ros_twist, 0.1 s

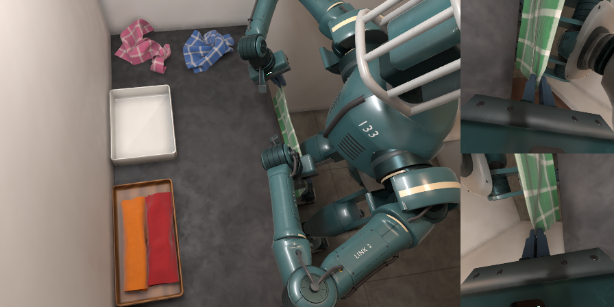R 198 -253 153, -55 -1 -84, 84 0 -55, 3. L 199 72 150, -53 0 -85, -85 1 53, 9. Camera 511 372 1063, -12 -40 -91, -99 15 6

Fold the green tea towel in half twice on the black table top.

right_twist: {linear: {x: -0.050, y: -0.003, z: -0.038}, angular: {x: 0.00, y: 0.14, z: 0.01}}
right_gripper: {position: 0.002}
left_twist: {linear: {x: -0.054, y: 0.005, z: -0.028}, angular: {x: -0.02, y: 0.06, z: 0.00}}
left_gripper: {position: 0.005}
